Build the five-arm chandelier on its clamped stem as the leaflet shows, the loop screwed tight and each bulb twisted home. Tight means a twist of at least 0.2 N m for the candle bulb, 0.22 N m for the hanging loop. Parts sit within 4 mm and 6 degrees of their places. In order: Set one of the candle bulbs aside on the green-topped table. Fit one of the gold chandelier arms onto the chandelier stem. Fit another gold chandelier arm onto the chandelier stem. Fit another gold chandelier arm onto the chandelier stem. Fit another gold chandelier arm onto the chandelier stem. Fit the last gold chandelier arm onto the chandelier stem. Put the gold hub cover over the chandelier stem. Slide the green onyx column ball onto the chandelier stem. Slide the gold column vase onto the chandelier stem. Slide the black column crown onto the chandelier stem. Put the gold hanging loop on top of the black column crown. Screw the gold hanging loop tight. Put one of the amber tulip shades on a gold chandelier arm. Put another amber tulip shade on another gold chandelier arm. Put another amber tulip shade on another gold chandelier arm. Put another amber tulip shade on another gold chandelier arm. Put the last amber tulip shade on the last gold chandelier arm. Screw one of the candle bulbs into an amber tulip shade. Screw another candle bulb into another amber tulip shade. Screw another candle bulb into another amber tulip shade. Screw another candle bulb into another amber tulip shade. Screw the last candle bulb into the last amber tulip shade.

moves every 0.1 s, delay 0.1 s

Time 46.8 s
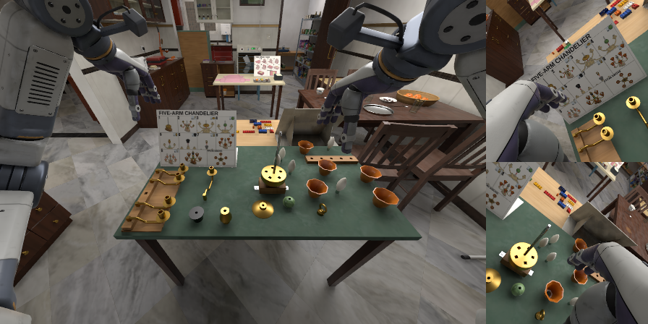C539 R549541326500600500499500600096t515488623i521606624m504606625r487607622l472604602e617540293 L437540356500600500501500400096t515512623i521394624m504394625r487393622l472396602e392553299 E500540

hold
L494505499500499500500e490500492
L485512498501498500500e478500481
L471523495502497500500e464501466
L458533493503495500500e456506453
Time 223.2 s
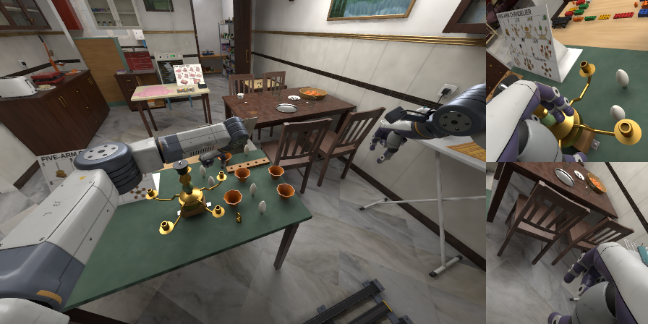C539 R605573351502600509516491598026t515518624i515576625m507543574r490540566l479539559e640551253 L475614374502599510597500476048t515484624i524421625m506422625r490460566l478461560e432560316 E500540

L528550470495491500500
L528549471496491500500
L529550470496491500500
L528549471496491500500
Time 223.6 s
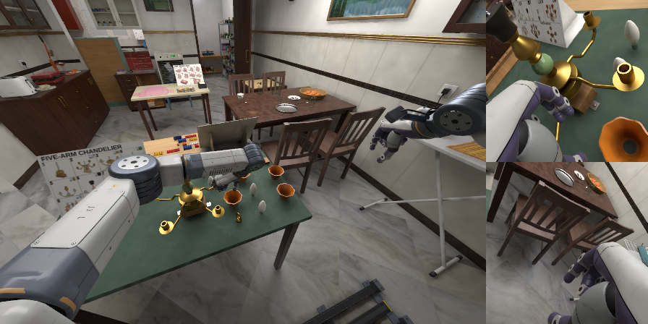C539 R605573351502600509516491598026t515518624i515576625m507543574r490540566l479539559e640550253 L487635361501600505599500489048t515484624i524421625m506422626r490460566l478461560e444573315 E500540

L523540477497493501500
L516528483498495501500
L508514491
hold
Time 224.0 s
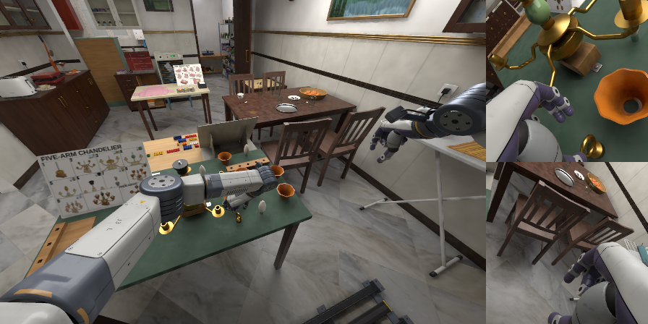C539 R605573351502600509516491598026t515518624i515576625m507543574r490540566l479539559e640550253 L495650352499600500600501498048t515484624i524421625m506422626r490460566l478461560e452582312 E500540

L500500500
hold
L500501500
L500506500
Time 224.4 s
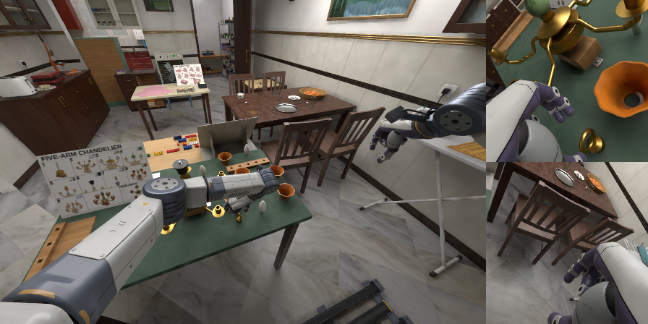C539 R605573351502600509516491598026t515518624i515576625m507543574r490540566l479539559e640550253 L496651351500600501600500498048t515484624i524421625m506422626r490460566l478461560e452582312 E500540

L500513500
L501522500
L500529501
L500529501
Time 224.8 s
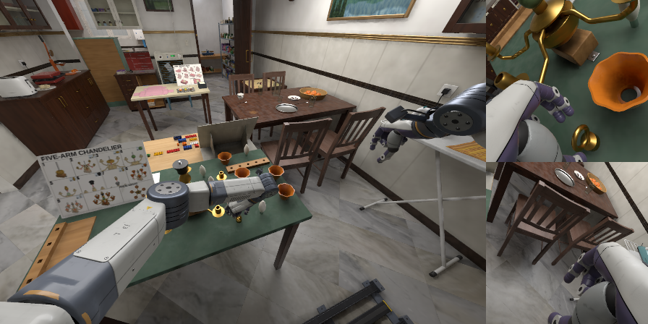C539 R605573351502600509516491598026t515518624i515576625m507543574r490540566l479539559e640550253 L496658352500600500600500498048t515484624i524421625m506422626r490460566l478461560e454585311 E500540

L500526500
L500520500e506514492
L500513500500500499500e504512494
L500507499
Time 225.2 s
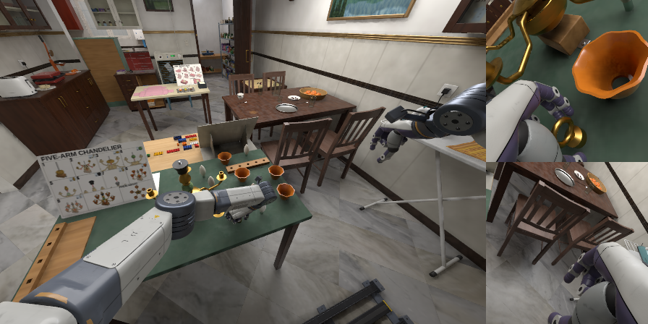C539 R605573351502600509516491598026t515518624i515576625m507543574r490540566l479539559e640550253 L496668352500600500600500498048t515484624i524421625m506422626r490460566l478461560e458592307 E500540

L500502500500500500500
L500500500
Lt500494500i500506500m500506499
Lt500488500i500512500m500513499
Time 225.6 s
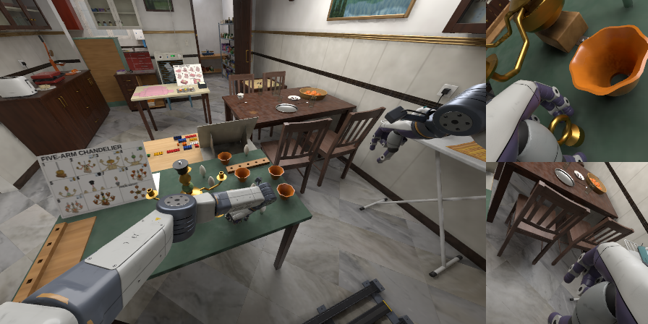C539 R605574351502600509516491598026t515518624i515576625m507543574r490540566l479539559e640550253 L496669352500600500600500498045t515483624i524423625m506423625r490460566l478461560e458593307 E500540

Li500511500m500512500
Lt500490500i500511500m500511500
Lt500491500i500509500m500504500
Lt500502500i500504500m500499500
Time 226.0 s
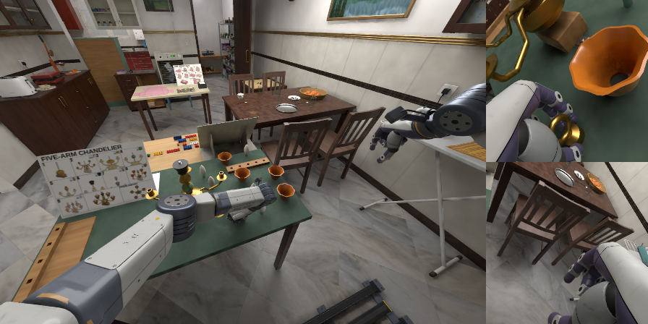C539 R605574351502600509516491598026t515518624i515576625m507543574r490540566l479539559e640550253 L496669352500600500600500498022t515473625i524436626m506435626r490460566l478461560e458593307 E500540

Lt500496498i499500499m500503498r500500499
Lt501490497i499502499m500506498r500500497l501500497
Lt501491498m500504499
Lt501491498i499503499m500504499r500500497
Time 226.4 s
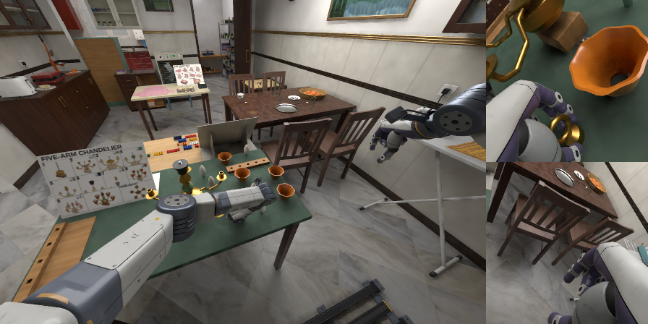C539 R605574351502600509516491598026t515518624i515576625m507543574r490540566l479539559e640550253 L496669352500600500600500498022t515472624i524435625m507436625r490460564l479461558e458593307 E500540

Lt501491498i499504499m499505499r500500497l501500497
L500498500t501490498i499505499m499506498r500500497
L500494500r500500497
L500487500t501489498m500506498r500500497l500500498
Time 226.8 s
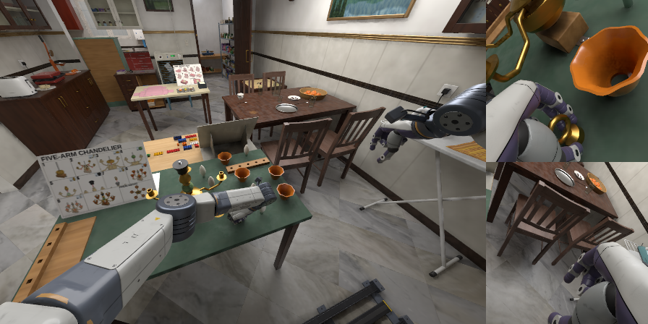C539 R605574351502600509516491598026t515518624i515576625m507543574r490540566l479539559e640550253 L496668351500600500600500498021t515472624i523435625m506436625r491460560l479461555e458592307 E500540

L500481500t501489497i500505498l500500498
L500481500r500499498l500499498
L500485501t501487496i499506498m500507497
L500493500t501486496m500508497r499499498l500499499
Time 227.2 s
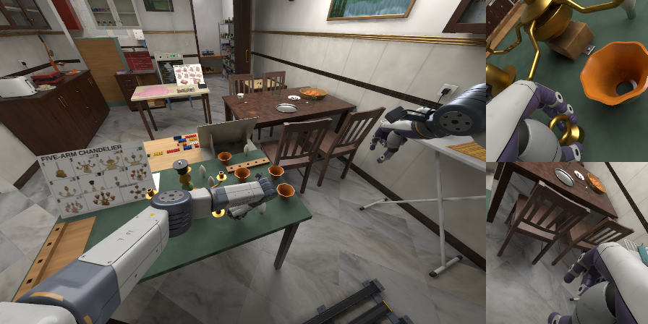C539 R605574351502600509516491598026t515518624i515576625m507543574r490540566l479539559e640550253 L496661352500600500600500498021t515472624i524436625m506436625r491460558l479460552e455590309 E500540

L500498500r499499499l500499499
Li499507498
Lt500487496r500498499l500499499
L500498500
L500488500500501500500
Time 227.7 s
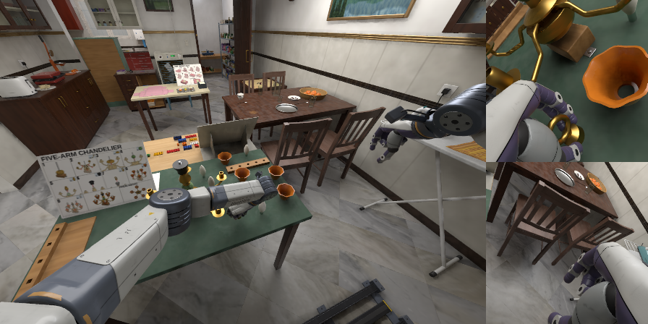C539 R605574351502600509516491598026t515518624i515576625m507543574r490540566l479539559e640550253 L496660352500600500600500498021t515472624i524436625m506436625r490457556l478458551e455589309 E500540

L500475500500503500500
L499458500500505500500e487478511
L499445501500506500500e484461515
L499439501500507500500e487445517
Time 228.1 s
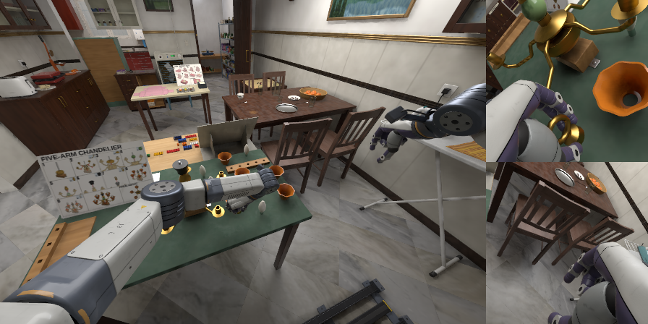C539 R605574351502600509516491598026t515518624i515576625m507543574r490540566l479539559e640550253 L496644352500600500600500492021t515472624i524436625m506436625r490457556l478458551e449580313 E500540

L499438500500507500500e489436514
L499438500499507500500e493428509
L499439500499507500500e497427503
L499438500499507500500e500425496
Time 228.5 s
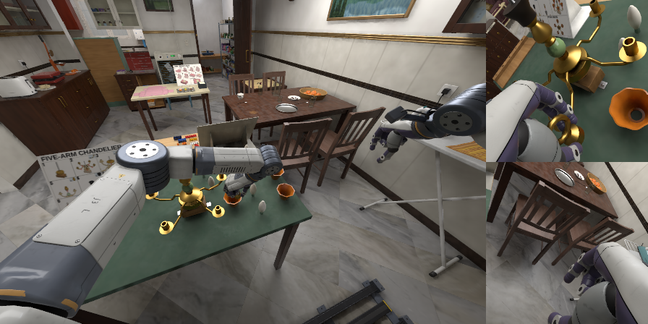C539 R605574351502600509516491598026t515518624i515576625m507543574r490540566l479539559e640550253 L495618352500600501598500482021t515472624i524436625m506436625r490457556l478458551e446551317 E500540

L498439500499507500500e499432491
L494442502499507500500e494446489
L489447503500507500500e489454487
L481456505500507500500e482464487
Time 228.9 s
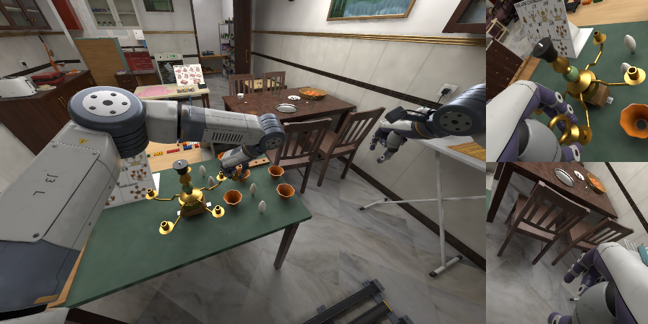C539 R605574351501600509516491598026t515518624i515576625m507543574r490540566l479539559e640550253 L492594352500600500596500472021t515472624i524436625m506436625r490457556l478458551e443527313 E500540

L473464508500507501500e475473488
L464475511500507501500
L457483513500507500500e464483487
L449491514500507500500e460483484
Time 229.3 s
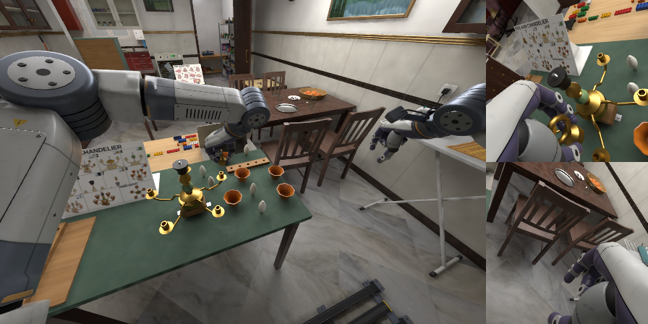C539 R605574351501600509516491598026t515518624i515576625m507543574r490540566l479539559e640550253 L478582356500600500592500462021t515472624i524436625m506436625r490457556l478458551e431517308 E500540

L445495515500507500500e457491484
L441498516500507500500e454499484
L442501516500507500500e456506485
L446506516500507500500e459512487
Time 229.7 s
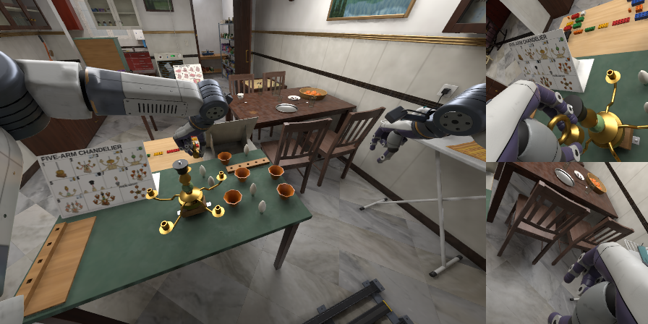C539 R605573351502600509516491598026t515518624i515576625m507543574r490540566l479539559e640550253 L454581363500600500588500452021t515472624i524436625m506436625r490457556l478458551e412516301 E500540

L452512514500506500500
L470519509501505501500
L487522504501504501500
L498516500
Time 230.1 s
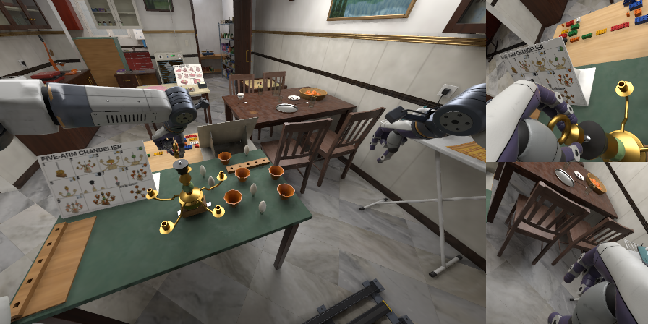C539 R605573351502600509516491598026t515518624i515576625m507543574r490540566l479539559e641550253 L441587367500600500584500446021t515472624i524436625m506436625r490457556l478458551e403521298 E500540

hold
L500500500
hold
hold
